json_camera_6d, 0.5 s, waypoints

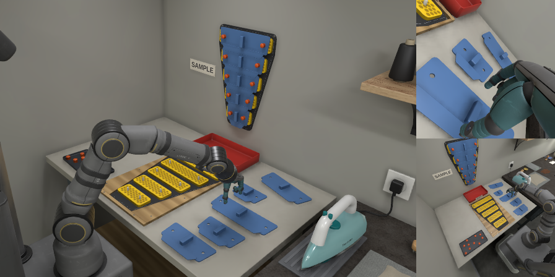R 84 192 1280, -3 89 45, 70 -30 64, 42, tips 12 2 105, 13 77 105, 5 37 62. Base. Camera 809, 4 -90 -44
{"arm": {"position": [0.084, 0.192, 1.280], "rotation": [-0.711, -0.335, 0.619, 0.703, -0.304, 0.643], "gripper": 0.042, "thumb": [0.012, 0.002, 0.105], "index": [0.013, 0.077, 0.105], "middle": [0.005, 0.037, 0.062]}, "base": [0.000, 0.000, 0.000]}

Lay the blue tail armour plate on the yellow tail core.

{"arm": {"position": [0.145, 0.160, 1.387], "rotation": [-0.685, -0.103, 0.721, 0.714, -0.287, 0.638], "gripper": 0.036, "thumb": [0.012, 0.005, 0.105], "index": [0.013, 0.074, 0.105], "middle": [0.005, 0.037, 0.062]}, "base": [0.000, 0.000, 0.000]}
